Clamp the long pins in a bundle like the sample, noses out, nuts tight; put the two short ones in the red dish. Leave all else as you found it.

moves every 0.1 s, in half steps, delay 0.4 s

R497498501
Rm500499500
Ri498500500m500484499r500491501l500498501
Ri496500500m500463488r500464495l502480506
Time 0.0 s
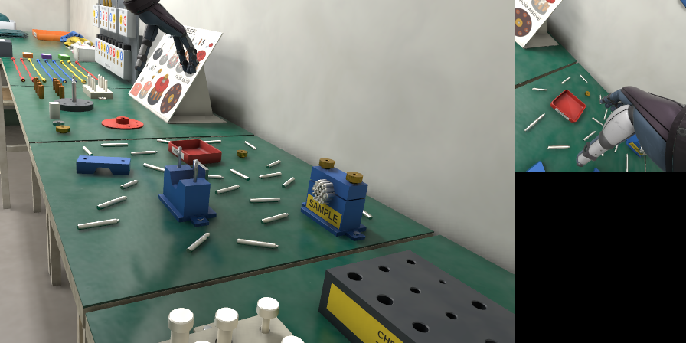C519 R458526470500600500582500558081t513490603i518589604m503590605r489590602l476588586e438480388

Ri496500500m501453468r502446473l505455497
Ri497500500m502464463r502456456l506448473
Rm501484473l503467461
Rm501496488l502489470
Rm500499494l500500486
Rm500500496r500501496l501500495
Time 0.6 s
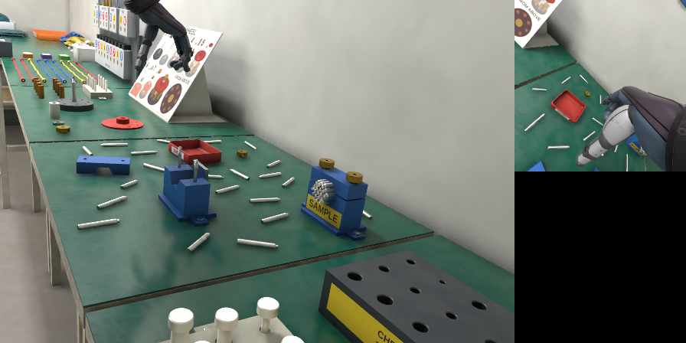C519 R458526470500600500581500558065t513490603i514589604m504545585r490543588l479554589e438479388

R490502509498494499500m500500497l500501497
R465512541496476499500r500501497l500500499
R421526590496450499500l500500499e516524566
R376538625496426499500e521544596
R356540627500418500500e516554602
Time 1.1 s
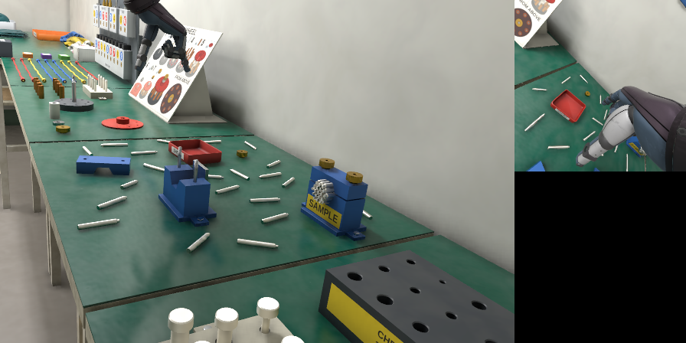C519 R458526470500600500581500558061t513489603i513589604m505537563r491533558l482532551e438479388

R369530600505430504500e508546583
R416516554505458504500e503530547
R464504520e502516518
Re501506503
R497500501502500501500
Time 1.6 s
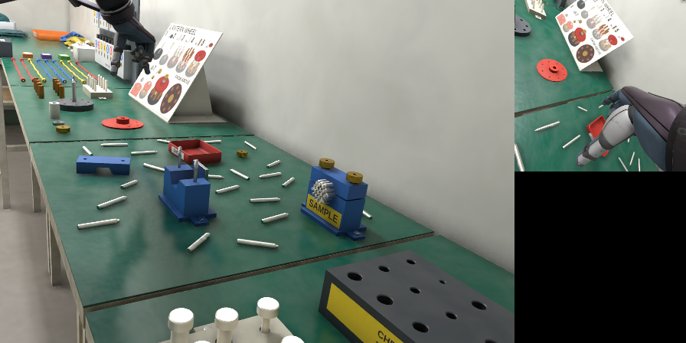C519 R434534494501600498543502590061t513489603i513589604m505537562r491534556l482532550e441486405

hold
Rt500504501i500496501
R497504501500498500500t500509499i499490498
R498512499500494500500t500511496i500487494
R498526499500484500500t500513490i500486487
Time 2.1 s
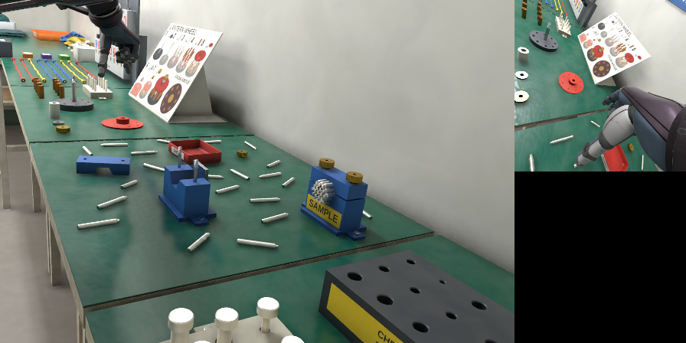C519 R427535498500600500531500595061t513489603i513589604m505537562r491534556l482532550e441490412

R500536500500476500500t500512488i501489489
R499550502500462500500t500512490i500490493
R499558502500452500500t501511495i501490498
R499562502500444500500t501510498i501488500
R499562502500440500500t501508499i500498499
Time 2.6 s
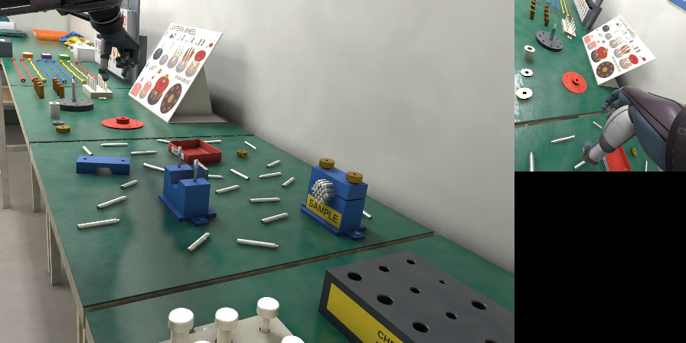C519 R427538498500600500524500597037t513504598i513571596m505537562r491534556l482532550e442492411

R497560501501444498500t500510497i501492496m500500498r500500498l500501499
R497558501501448498500t500503500i500497500m501500500r501500500l501500500
R498548499501460498500t500502500i501493499m500500499r500500499e499540508
R496542499500472500500t501509497i503485494m500500498r500500498l500500499e499526510
R496528501500484500500t501501501i500501501m500500501r500500501l500500501
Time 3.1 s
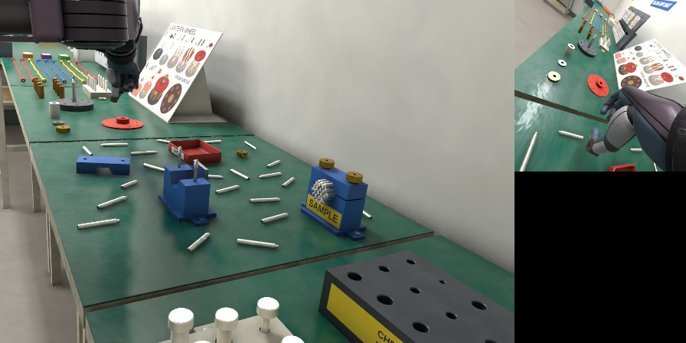C519 R428553498499600500480500598015t514520590i514559591m505537562r491534556l482532550e444504410

R496516501t501506498i500496499m500500501r500500499l500500499
R496506499t500496502i498509504m500500502r500500502l500500501
Rr500500501
Ri499505502
R497500501
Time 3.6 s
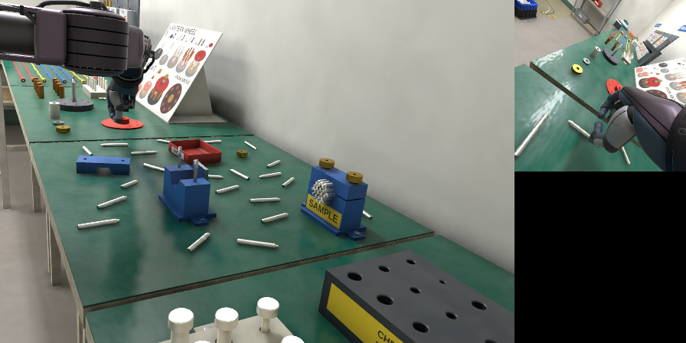C519 R427564498500600500455500590003t515527589i517549589m505537561r492534555l482533550e444513413

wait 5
R496498501
hold
hold
hold
R491518497
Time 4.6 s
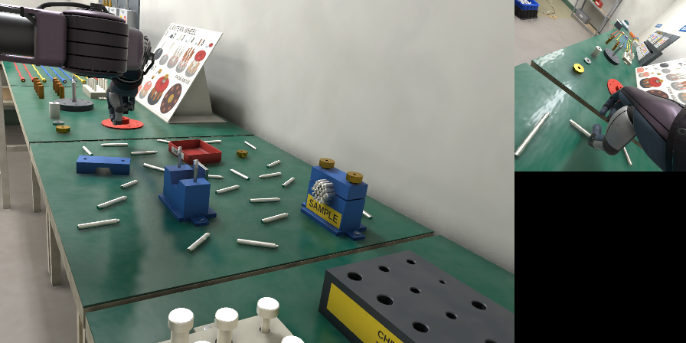C519 R427565498500600500456500590009t515524590i515554592m505537562r492534556l482533550e444514413

R484540492
R479556489
R479558489
R484548492
R491536497
R494518498
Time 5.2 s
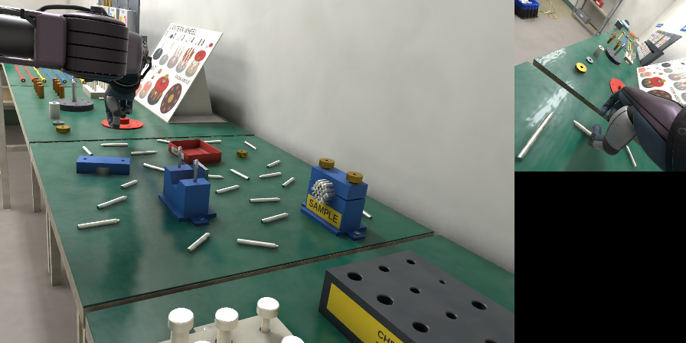C519 R425568498500600500455500590009t515524590i515554592m505537562r492534556l482533550e444516413

hold
Ri500501501
hold
hold
Rt500505500i500496501
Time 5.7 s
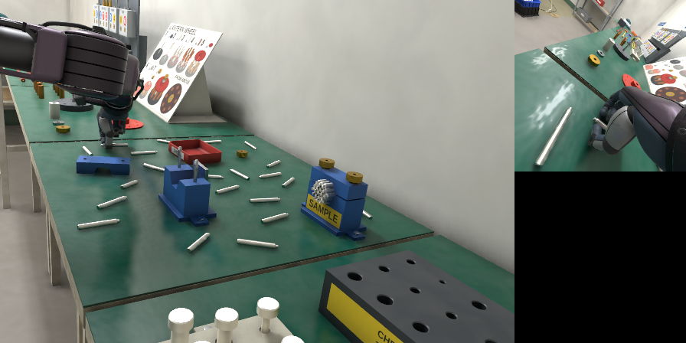C519 R423578496500600500456500590008t515524590i515554591m505537562r492534556l482533550e444521412

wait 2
R498504499i501495500
Ri501495500
Rt500496500
Ri500496500
Ri500496500
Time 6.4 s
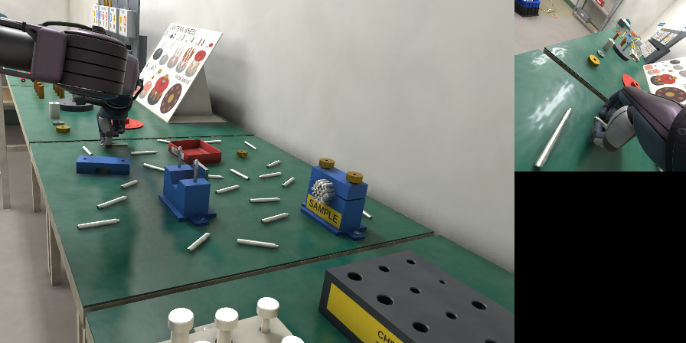C519 R422578496500600500456500590003t515529590i515552592m505537562r492534556l482533550e444521412

Ri500496500
Ri500496500
Ri500498500
Rt501508497i501494497m500500499r500500499l500500499
Rt502516493i503488492m500500497r500500497l501500498
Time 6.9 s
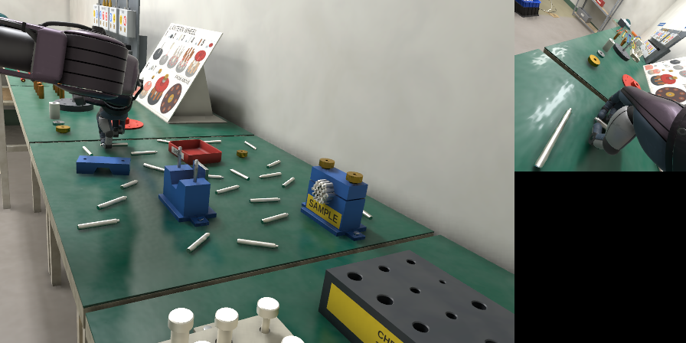C519 R422578496500600500456500590003t514526590i516547591m505537562r492534556l482533550e444521412

Rt503521488i504484487
R499494497t502517490i504484488m500500497l501500498
R501478498t502517490i504483487m500500497r500500498l501500498
R504452493t502517491r500500498
R508424482i504482487m500500497r500500498l500500498e507456473
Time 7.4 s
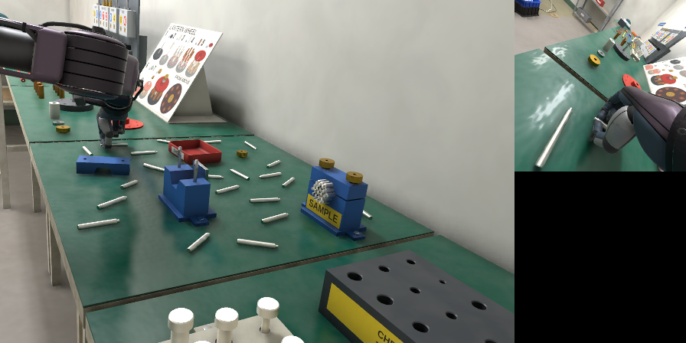C519 R422578496500600500456500590000t515529589i516544590m505537560r492534554l482533549e444522412

R519402462i504482486r500500498l500500498e509444454
R533390439501500498500
R548404415501500496500m500500498r500500498l500500498
R561430394503498492500
R568460379503496491500e487490375
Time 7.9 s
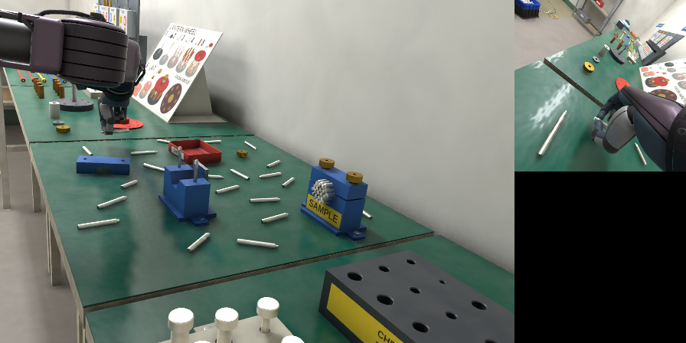C519 R424568493500600500456500590000t515530589i516544591m506537556r492534551l483533546e445517409

R572484372504496489500m500501498r499501499l500501499e476498372
R573496371506496489500e466506375
R574500369506496487500e459512385
R574500369505498485500e452510391
R573502371505498485500r500501499l500501500e449508407
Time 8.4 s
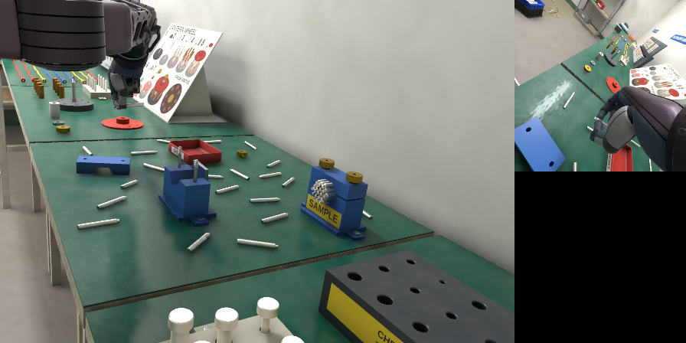C519 R439550469505600503454500589000t515530589i516544591m506537554r492533549l482533544e445508386

R572506372504496487500
R570516378506496489500
R560532398503498491500
R543552428503500492500
R527554463
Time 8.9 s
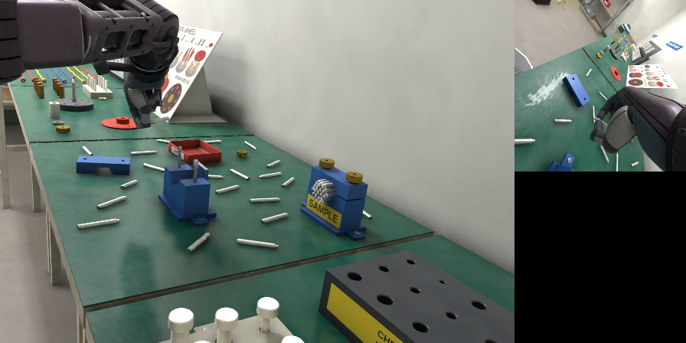C519 R458550437517598509452500588000t515530589i516544591m506538552r491535548l482534543e434510358

R517542487
R511524499
R505512504
R501506503
R499502502
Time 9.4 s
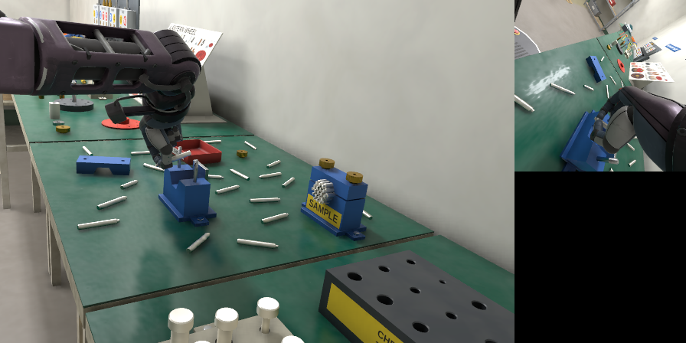C519 R470560417522597513451499587000t515530589i516544591m506538552r491535547l482535543e427513347

R499500502
R499498502501498498500
hold
R497498501500500500500
hold
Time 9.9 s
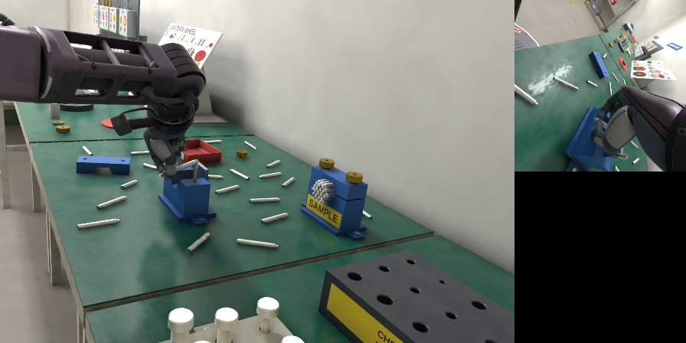C519 R472563417522597513451500587000t515530589i516544591m506538552r491535547l482535543e428514348

hold
R501510504t502515492i504484487r500501499
R504520506t501510495i503487490l500501499
R506522506t500506497i502491493
R506518506t500504499i502493495
R503512505t500502500i501495496
R501508503t500501500i501496497l500499501
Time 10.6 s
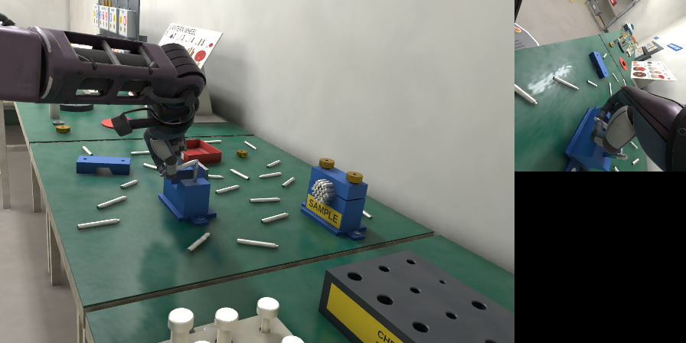C519 R472563418522597513451500587000t515530589i516544591m506538552r491535547l482535543e428514349

Ri501497498m500500501r500500501
R499500502t500501499m500499503r500499502l501499502
Ri500498499r500499503l501499502
Ri500499499m500499504r500499503l501499503
Rr500499503
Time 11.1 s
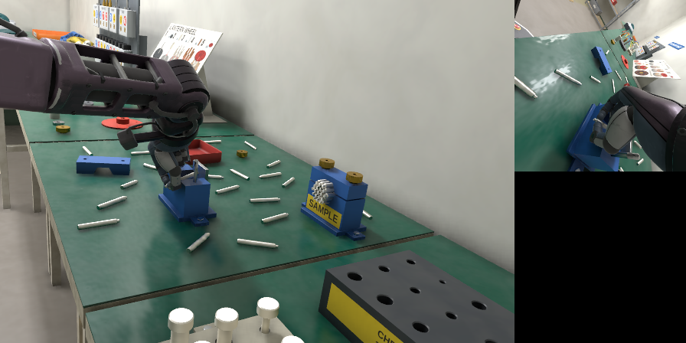C519 R473567419522597513451500587000t514528591i516544591m506538552r492536547l481536542e429515350

Rm500500504l500499502
Rt500501500i500499500r500500502l500500502
R499502502m500500501r500500501l500500501
R499504502t500499500i500499500m500500498r500500499l500500499
Rt500498500i500502500m500500498l500500499
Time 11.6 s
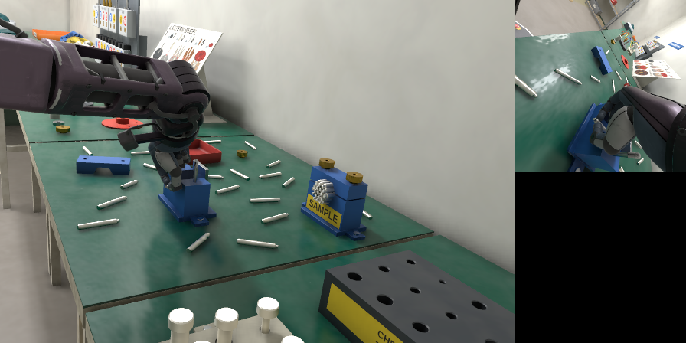C519 R473567419522597513451500587000t514527590i516544591m506536556r492535550l482534546e429515350

Rt500495500i500505500
R496496499t500493500i499510500m500500501r500500501
R492482499t500497500i499509500m500501503l500500501
R480470514t500501500i499506500m499501505r500500502l501499502
R464464543500504500500l501499502
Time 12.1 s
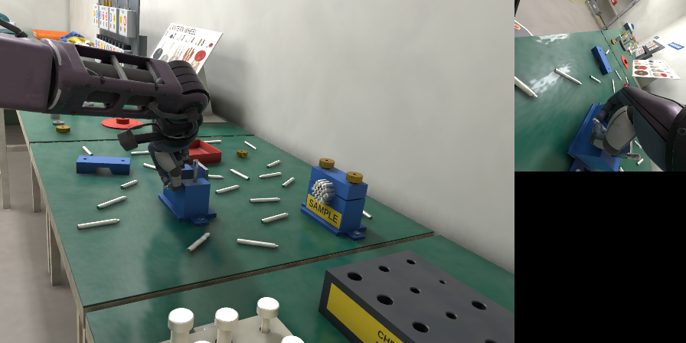C519 R473567419522597513451500587001t514527590i516544591m506536556r492534551l482533546e429515350

R452472575500512500500m500500503r500500502l501499502
R444484604500520500500e523492527
R442494622500524500500r500500502l500500501e535490548
R443498631500528500500
R448502635500532500500
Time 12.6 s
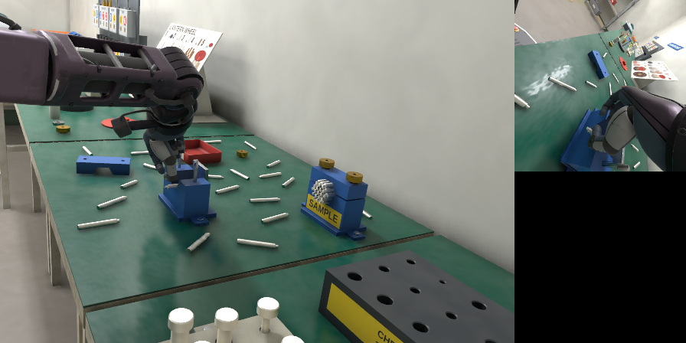C519 R470563422523597513452500587009t514523590i515554591m505537561r492534553l482533548e429514350

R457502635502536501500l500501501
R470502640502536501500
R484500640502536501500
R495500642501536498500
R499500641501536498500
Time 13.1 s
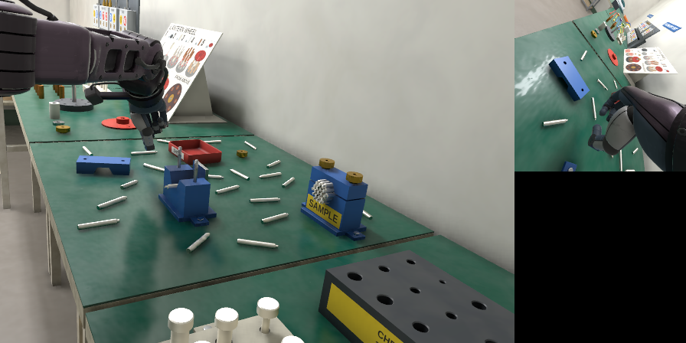C519 R457561451525597507471501596009t514524590i515555591m505536562r492534555l482532549e437512363

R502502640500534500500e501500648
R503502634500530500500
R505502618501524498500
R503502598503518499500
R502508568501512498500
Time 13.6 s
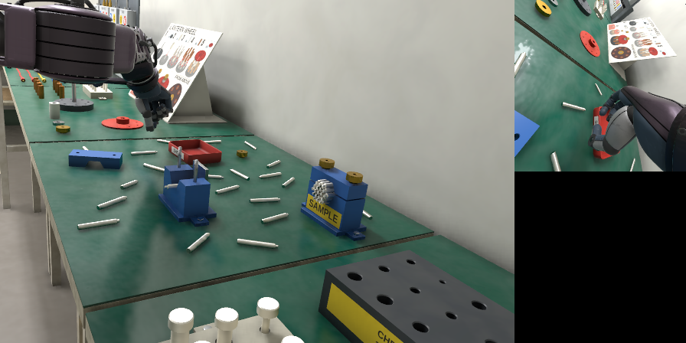C519 R453561485526597499501500600009t514524590i515555591m505536562r492534555l482533550e446513396

R501510540
R502510520
R499506508
R499504504
R499502504
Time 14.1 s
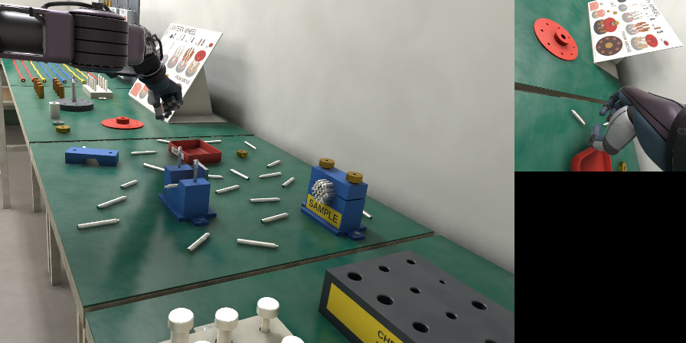C519 R453562513525597495519500598009t514524590i515555591m505536562r492534555l482533550e441514425

hold
hold
hold
R496518499
R496540499
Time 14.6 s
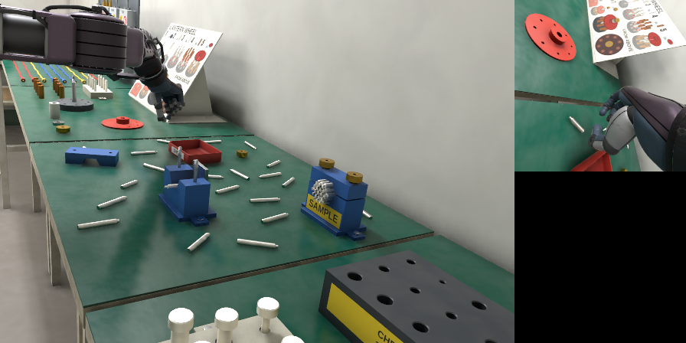C519 R454564516526596495520500598009t514524590i515555591m505536562r492534555l482533550e440515428

R498554499
R498556499
R498548499502502501500
R498534499
R497518501500500500500
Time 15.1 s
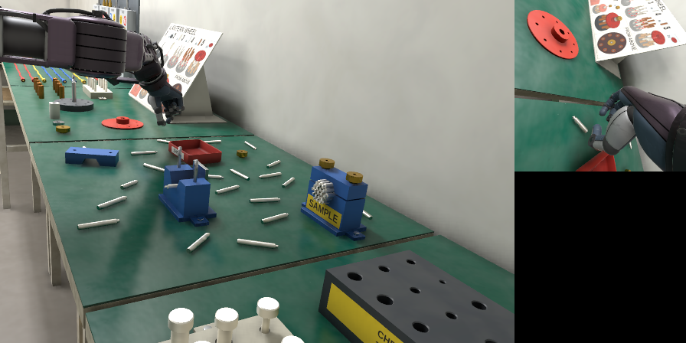C519 R453568515526596495520500598009t514524590i515555591m505536562r492534555l482533550e439517428

R497506501
hold
hold
Rt500505500i500496501
hold
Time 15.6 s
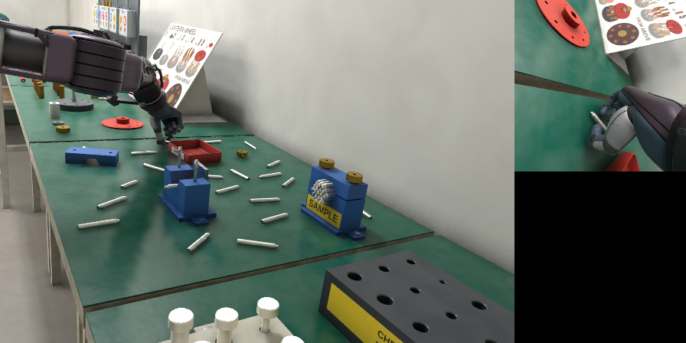C519 R454578515525597495521500598009t514524590i515554591m505536562r492534555l482533550e439524429

hold
Ri501495500
Ri501495500
Rt501496500i501495500
Rt500496500i500495500
Ri500495500
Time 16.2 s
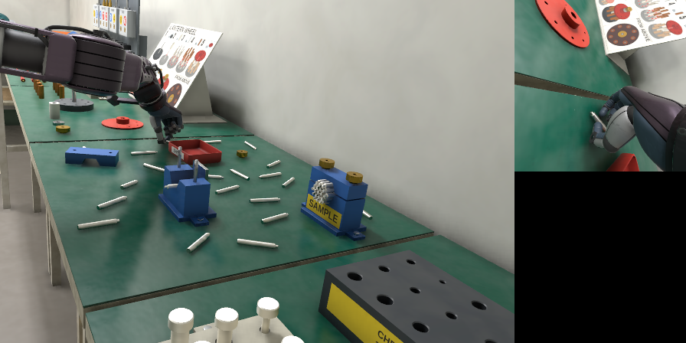C519 R454578516525597495520500598004t514528590i515553592m506536562r492534555l482533550e439524429

Ri500495500
hold
Rt501504499i501497499
Rt501513495i502491494m500500498r500500498l500500498
Rt503520490i504485489m500500497
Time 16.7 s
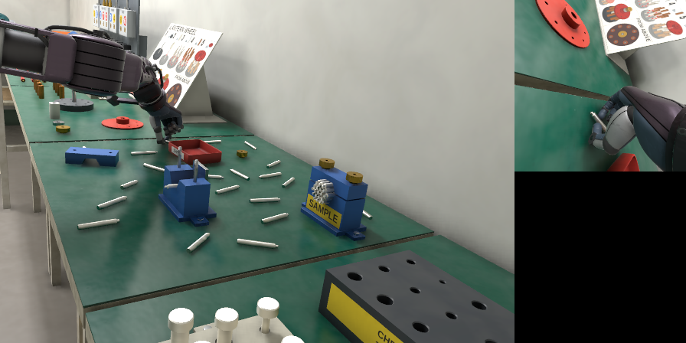C519 R453578516525597495520500598004t514525590i516547591m506536562r492534555l482533550e438524429

Rt503519489i504484487r500500498l501500498
R498494499t503520488i504482487m500500497r500500498l501500498
R498484499r500500498
R501464496t502518489i504484488m500500497r500500498l500500498
R508440488t501512493i503488491r500500498l500500498
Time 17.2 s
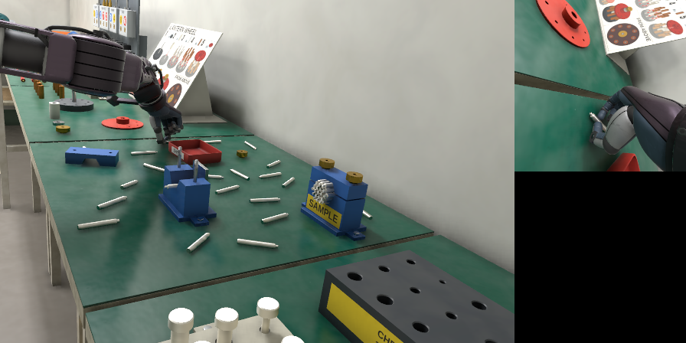C519 R453578516525597495520500598000t515528590i516544591m506536560r492534554l482533549e438524429

R527436469500492500500t501508496i502491494m500500497r500500498e518462466
R553450442500478500500r500500498l500500498e525468439
R572476423500466500500m500500498r500500498e525486420
R576502418500462500500t501509496i502490493m500501498r500501498l500501498
R563524432500468500500
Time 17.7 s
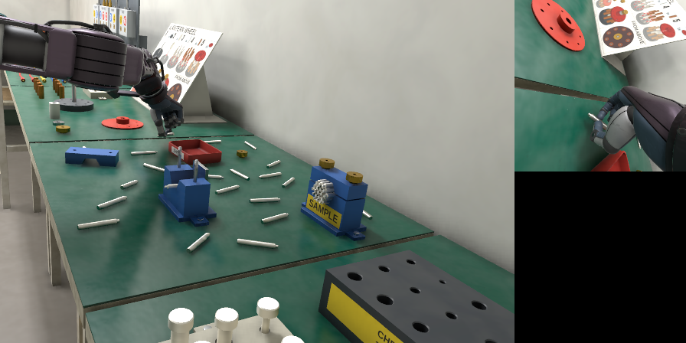C519 R454572515525597495520500598000t515530590i516543592m506537556r492534551l482533546e440520427

R543540453500478500500t501511494i502489491
R524542472498488499500t502513493i503487490r499501499l500501499
R511534487t502515492i503485488
R501522496t501511495i502489492
Rt501508497i502491494r500501499
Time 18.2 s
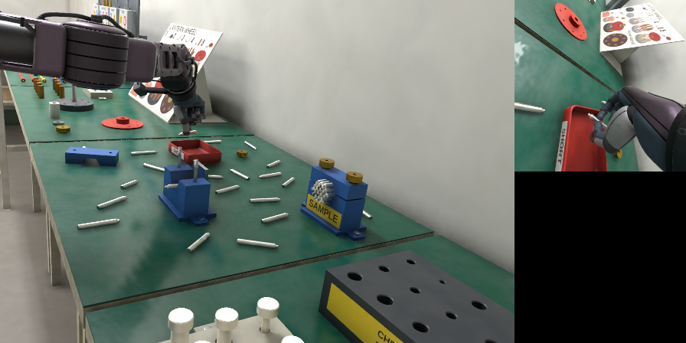C519 R470568498525597501496500600000t515529590i516543592m506537553r492535548l482534544e444519411

hold
hold
Rt501506497i502493495
Rt500502499i500497498
Rt500499500i500501500
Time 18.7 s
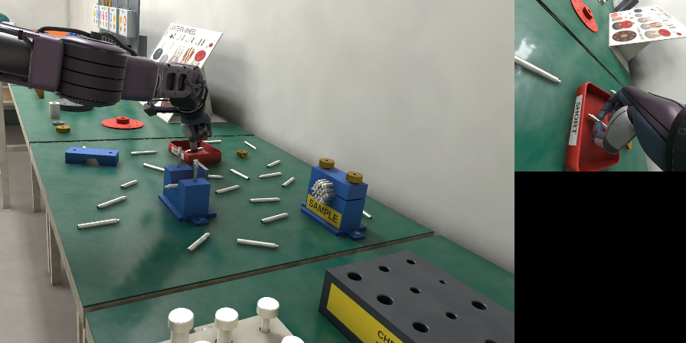C519 R474575494525597502491500600000t514529590i516543592m506538553r491536547l482535543e444523409

Rt500497500i500503500
Rt500495500i499505500
Rt500494501i499511500m500499504r500499501l500499503
Rt500498501i499509500m500498506r500498505
Rm500498506r500499504l501498505
R497498501t500501500m500500505r500500505l500499502
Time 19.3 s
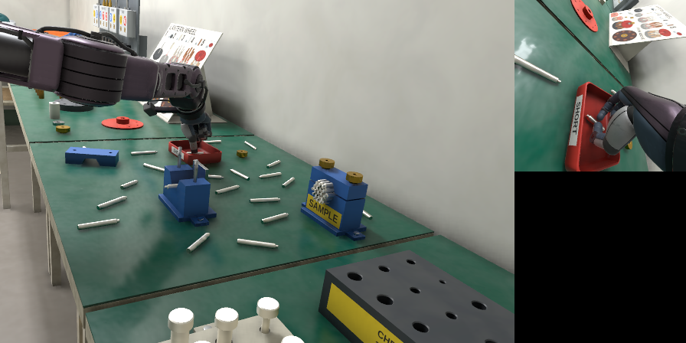C519 R474575494526597502491500600002t514527590i516545592m506538553r492536547l482535543e444523409

R498484499m499501504r500499504l500500501
R502468494502502501500r500499504l500500501
R513454475501514503500
R524450455501532504500m500500501
R534462436500554506500l500500501
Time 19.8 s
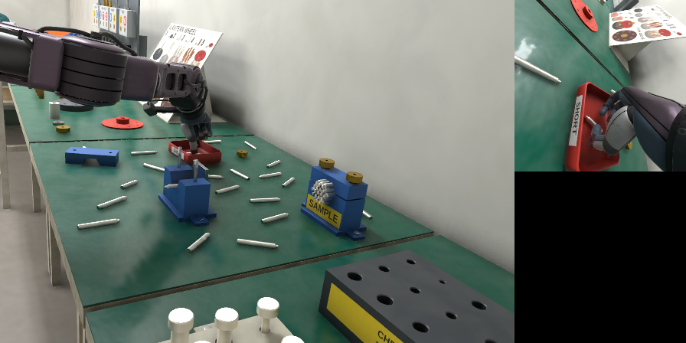C519 R474575495526597502491500600009t514524591i515555592m506536560r492535552l482533547e444523409

R541478427501572511500l500500501e504474451
R541490427504582512500l500500501e502480456
R539494433506584513500l501500501e501486466
R536496436507586511500
R536496438508586509500l501500501
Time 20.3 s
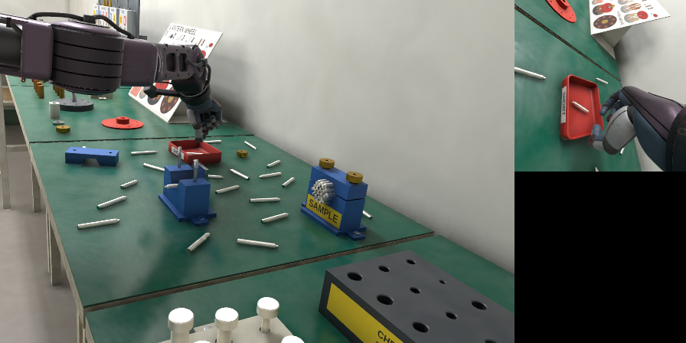C519 R479565484522598496517500599009t514524591i515555592m505536562r492534555l482533548e446518402

R533496439510586508500
R533498439511586506500
R533498439513586506500e500496494
R531498439513584504500e501480496
R532496435513584500500
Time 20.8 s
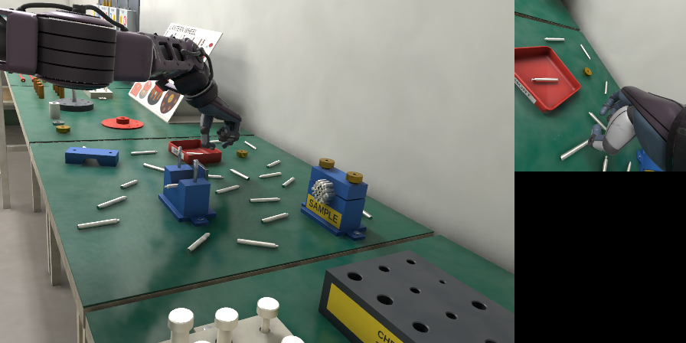C519 R489564468507599492578500562009t514524591i515555592m505536562r492534555l482533550e446515393

R534496429511586497500
R538496424511584497500
R543498417511578497500
R551496405508560496500
R557494395506540496500
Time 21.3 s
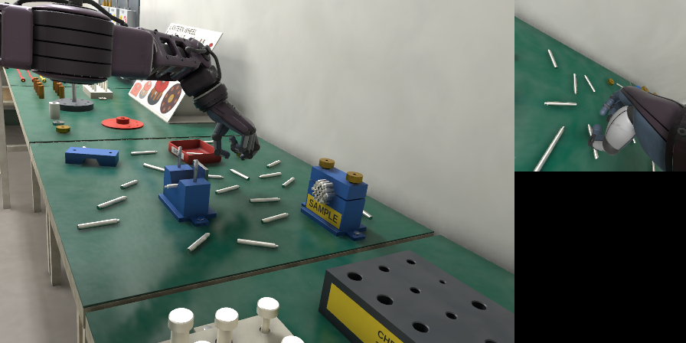C519 R498564452500600501600500493009t514524591i515555592m505536562r492534555l482533550e445513391

R553498400503520499500
R544500418
R530504447498500499500
R517506474
R508506488
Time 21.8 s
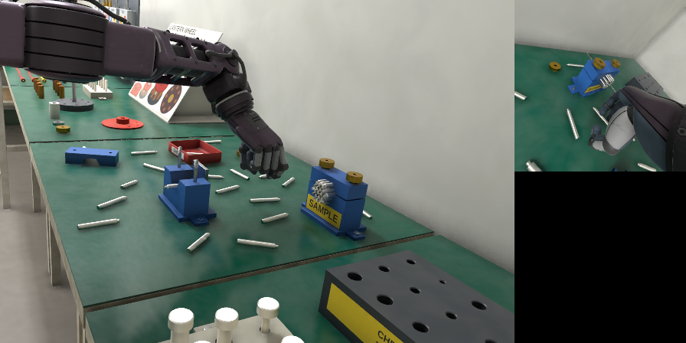C519 R511564429505600508583500444009t514524591i515555592m505536562r492534555l482533550e445512388

hold
R499500497
hold
R498498499
hold
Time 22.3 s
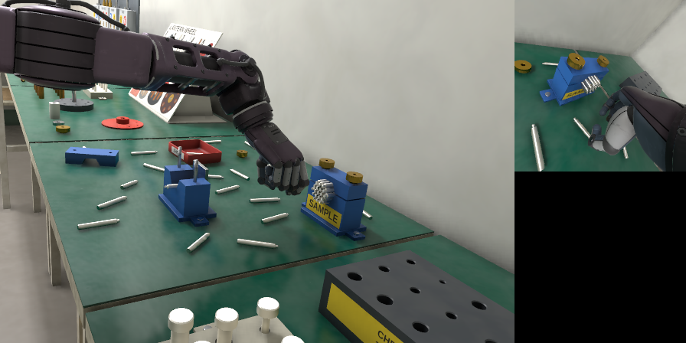C519 R517565419504600507582500443009t514524591i515555592m505536562r492534555l482533550e444514384

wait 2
R504516508
R508534515
R512550521
R512550521
R508544515
R504532508
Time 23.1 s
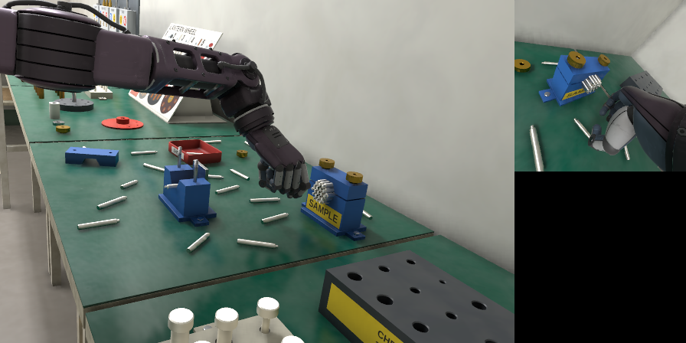C519 R518567419505600507582500443009t514524591i515555592m505536562r492534555l482533550e445514384

R501516503
hold
R497500501
hold
Ri500499500
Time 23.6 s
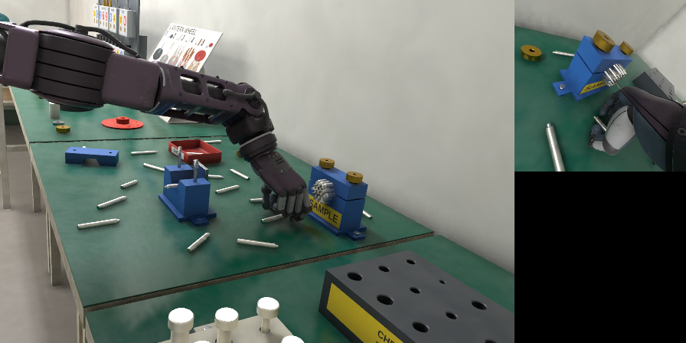C519 R521578423505600507582500443009t514524591i515555592m505536562r492534555l482533550e445521392

Rt500504500i500495500
hold
Ri500495500
Rt500502500i500495500
Ri500495500
Rt500497500i500495500
Ri500495500
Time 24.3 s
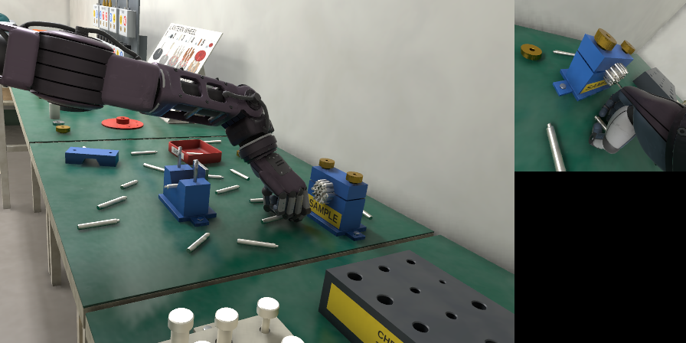C519 R521578423505600507582500443004t514527591i515552592m505536562r492534555l482533550e445521393

Ri500495500
Rt501500500i500499500
Rt501509496i501493495m500500499r500500499l500500499
Rt502517491i503487490m500500497r500500497l500500498
Rt502521488i504483487
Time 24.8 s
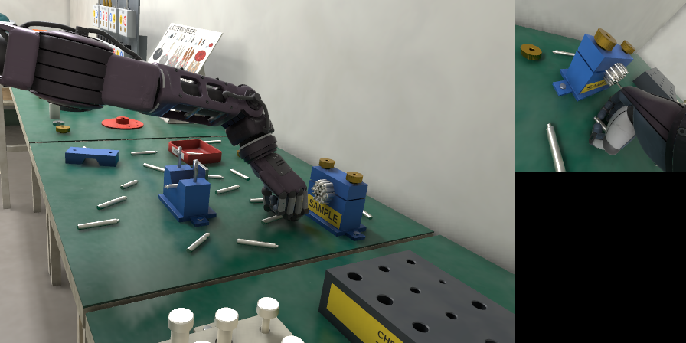C519 R521578423505600507582500443003t514526590i516546592m505536562r492534555l482533550e445521393

R497490501t503518490m500500497l501500498
R496474501t503518490m500500497r500500498l501500498
R490454499500492500500i504483487r500500498
R480432497497476501500i504483486m500500497r500500498l500500498
R469416498496456501500r500500498l500500498
